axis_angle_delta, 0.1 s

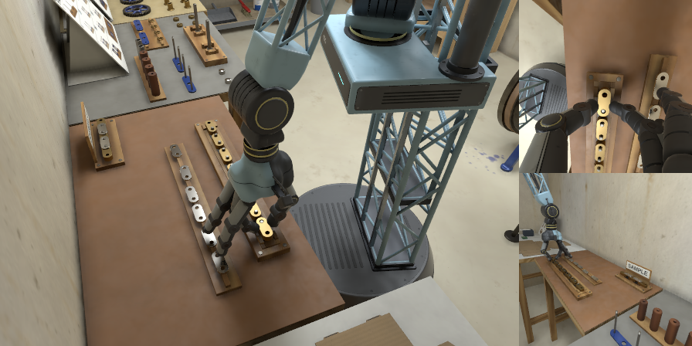R 370 415 51, 0 3 -100, 94 33 0, 17, tips 0 -24 176, 30 95 177, 0 16 178, -30 103 174. Camera 404 949 672, -4 -74 -67, -100 6 -1

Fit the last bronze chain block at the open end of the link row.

position: 0.1 0.0 -0.2; rotation: 0.82 -0.55 -0.17 0.1; gripper: 0.2; thumb: 0.0 0.9 -0.3; index: 0.0 0.0 0.0; middle: 0.0 -1.1 -0.4; ring: 0.0 0.5 -0.3
